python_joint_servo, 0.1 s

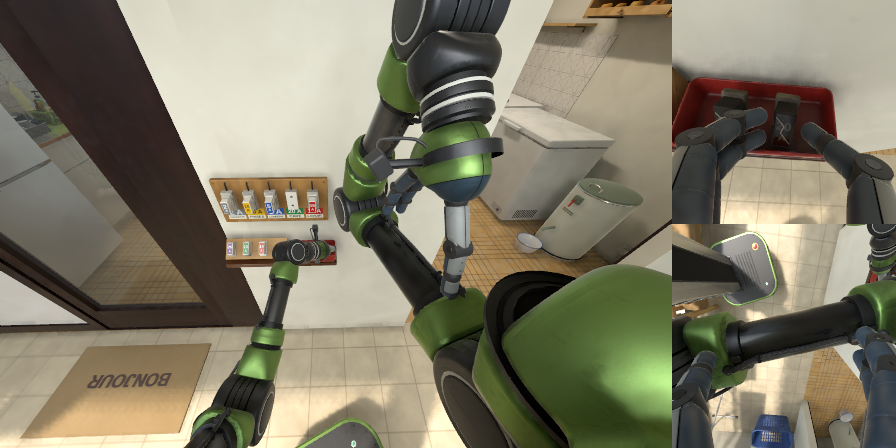R joints 4 78 131 -5 112 3, 258 -224 1312, 2 1 -100, 98 -19 1, 126, tips 0 -75 146, 12 74 147, -12 74 147. L joints -34 30 82 36 -66 83, 660 -215 887, 65 -28 -71, -40 -92 0, 32, tips 0 25 146, 12 -24 147, -12 -24 147. Torso joints 514. Base. Camera 111 -36 1530, 68 -31 -67, -41 -91 0
right.servo_j([0.076, 1.367, 2.288, -0.090, 1.949, 0.045])
right.gripper.move(0.126)
right.move_thumb(0.000, -0.075, 0.146)
right.move_index(0.012, 0.074, 0.147)
right.move_middle(-0.012, 0.074, 0.147)
left.servo_j([-0.590, 0.527, 1.427, 0.620, -1.157, 1.443])
left.gripper.move(0.032)
left.move_thumb(0.000, 0.025, 0.146)
left.move_index(0.012, -0.024, 0.147)
left.move_middle(-0.012, -0.024, 0.147)
torso.move(0.514)
base.move(0.000, 0.000, 0.000)

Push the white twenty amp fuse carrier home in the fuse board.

right.servo_j([0.075, 1.366, 2.287, -0.091, 1.950, 0.046])
left.servo_j([-0.544, 0.490, 1.582, 0.624, -1.291, 1.492])
left.move_thumb(0.000, 0.024, 0.146)
